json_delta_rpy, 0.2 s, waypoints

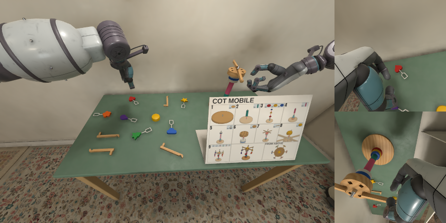R 743 -415 275, 52 85 -10, -14 -3 -99, 8, tips 24 38 133, 26 79 135, 9 54 93. L 786 168 216, -1 -5 -100, -90 -44 3, 8, tips 24 -38 133, 26 -79 136, 9 -54 93. Base. Head -2 43. Camera 258 -3 523, 73 -3 -69, -4 -100 0

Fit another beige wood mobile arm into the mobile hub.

{"right": {"position": {"x": 0.1, "y": -0.4, "z": -0.5}, "rotation": {"roll": 0.1, "pitch": 0.0, "yaw": 0.0}, "thumb": {"thumb_x": 0.1, "thumb_y": -0.7, "thumb_z": 0.0}, "index": {"index_x": -0.2, "index_y": -0.8, "index_z": 0.4}, "middle": {"middle_x": 0.0, "middle_y": 0.1, "middle_z": -0.5}}, "left": {"position": {"x": 26.8, "y": -39.1, "z": -36.0}, "rotation": {"roll": -0.1, "pitch": -0.5, "yaw": 12.5}, "thumb": {"thumb_x": -0.1, "thumb_y": -0.1, "thumb_z": 0.0}, "index": {"index_x": 0.6, "index_y": 0.0, "index_z": -0.3}, "middle": {"middle_x": 0.0, "middle_y": -0.1, "middle_z": -0.3}}, "base": {"forward": 0.0, "left": -0.1, "turn_left": 0.0}}
